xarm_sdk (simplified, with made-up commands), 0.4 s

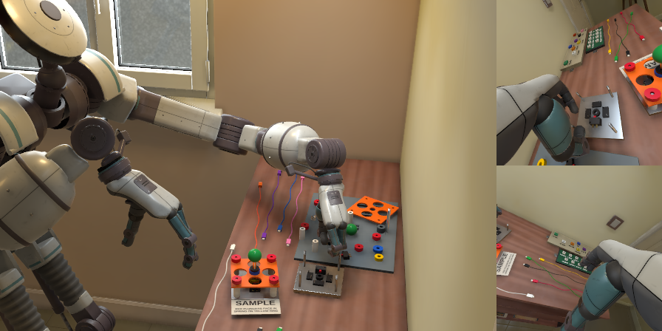R 618 -331 319, 0 0 -100, 100 0 0, 119, tips 21 -14 152, 30 130 154, 6 130 155. L 833 154 77, 0 -1 -100, -63 78 -1, 16, tips 24 -33 133, 25 -84 135, 9 -54 93. Base. Camera 1216 -1279 1059, -35 82 -45, 92 40 1
right.set_servo_cartesian([618.3, -330.9, 319.0, 180.0, 0.0, 90.0])
right.set_gripper_position(850)
right.move_thumb(21.3, -13.5, 151.9)
right.move_index(30.0, 129.6, 153.6)
right.move_middle(5.7, 130.2, 154.5)
left.set_servo_cartesian([832.9, 154.3, 77.1, -179.4, -0.4, -141.3])
left.set_gripper_position(114)
left.move_thumb(24.1, -32.7, 133.3)
left.move_index(25.4, -84.1, 135.0)
left.move_middle(8.6, -54.1, 93.0)
base.move(0.0, 0.0, 0.0)

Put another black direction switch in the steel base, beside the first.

right.set_servo_cartesian([618.0, -330.9, 319.0, 180.0, 0.0, 90.0])
left.set_servo_cartesian([843.2, 189.1, 72.1, -178.4, -1.5, -108.9])
left.set_gripper_position(115)
left.move_thumb(24.2, -32.2, 133.4)
left.move_index(25.3, -83.3, 135.4)
left.move_middle(8.6, -54.1, 93.1)
base.move(0.0, 0.1, 0.0)
